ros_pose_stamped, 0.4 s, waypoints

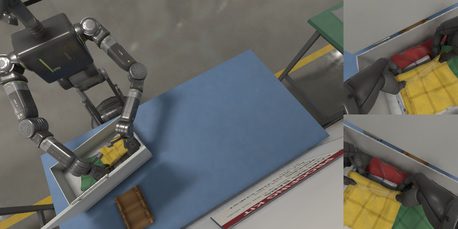R 610 -65 907, -42 20 -89, 91 16 -39, 1, tips 15 38 124, 23 54 125, 7 55 124, -10 43 56, -22 42 51. L 573 69 907, -31 -34 -89, -91 -17 39, 3, tips 15 -37 123, 24 -54 125, 6 -55 124, -10 -43 56, -22 -41 51. Base. Camera 943 236 2019, -36 14 -92, 49 87 -6
right_pose: {position: {x: 0.6104, y: -0.0654, z: 0.9070}, orientation: {x: -0.643, y: -0.728, z: 0.067, w: 0.227}}
right_gripper: {position: 0.0010}
right_thumb: {thumb_x: 0.0154, thumb_y: 0.0384, thumb_z: 0.1244}
right_index: {index_x: 0.0233, index_y: 0.0543, index_z: 0.1254}
right_middle: {middle_x: 0.0065, middle_y: 0.0546, middle_z: 0.1245}
right_ring: {ring_x: -0.0099, ring_y: 0.0433, ring_z: 0.0560}
right_little: {little_x: -0.0220, little_y: 0.0417, little_z: 0.0513}
left_pose: {position: {x: 0.5726, y: 0.0691, z: 0.9073}, orientation: {x: 0.766, y: -0.598, z: -0.020, w: 0.237}}
left_gripper: {position: 0.0030}
left_thumb: {thumb_x: 0.0152, thumb_y: -0.0367, thumb_z: 0.1234}
left_index: {index_x: 0.0237, index_y: -0.0543, index_z: 0.1251}
left_middle: {middle_x: 0.0061, middle_y: -0.0551, middle_z: 0.1242}
left_ring: {ring_x: -0.0098, ring_y: -0.0426, ring_z: 0.0561}
left_little: {little_x: -0.0222, little_y: -0.0414, little_z: 0.0509}
base: {forward: 0.0000, left: 0.0000, turn_left: 0.000}

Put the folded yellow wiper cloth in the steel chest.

right_pose: {position: {x: 0.6194, y: -0.0659, z: 0.9090}, orientation: {x: -0.643, y: -0.743, z: 0.011, w: 0.184}}
right_gripper: {position: 0.0216}
right_thumb: {thumb_x: 0.0154, thumb_y: 0.0265, thumb_z: 0.1247}
right_index: {index_x: 0.0234, index_y: 0.0670, index_z: 0.1253}
right_middle: {middle_x: 0.0065, middle_y: 0.0671, middle_z: 0.1255}
right_ring: {ring_x: -0.0098, ring_y: 0.0407, ring_z: 0.0646}
right_little: {little_x: -0.0214, little_y: 0.0401, little_z: 0.0564}
left_pose: {position: {x: 0.5835, y: 0.0721, z: 0.9093}, orientation: {x: 0.768, y: -0.612, z: 0.023, w: 0.186}}
left_gripper: {position: 0.0268}
left_thumb: {thumb_x: 0.0153, thumb_y: -0.0238, thumb_z: 0.1242}
left_index: {index_x: 0.0234, index_y: -0.0691, index_z: 0.1249}
left_middle: {middle_x: 0.0062, middle_y: -0.0694, middle_z: 0.1251}
left_ring: {ring_x: -0.0097, ring_y: -0.0414, ring_z: 0.0623}
left_little: {little_x: -0.0216, little_y: -0.0387, little_z: 0.0596}
base: {forward: 0.0000, left: 0.0003, turn_left: 0.000}
